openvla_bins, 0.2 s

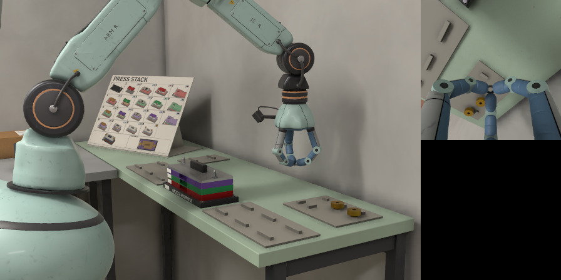R 199 60 1265, 2 98 17, 80 -12 58, 10, tips 0 -13 132, 11 6 132, -12 7 132. Base. Camera 374, -2 -98 -17

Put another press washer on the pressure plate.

96 123 147 129 132 129 0 128 128 128 128 128 128 128 128 128 128 128 128
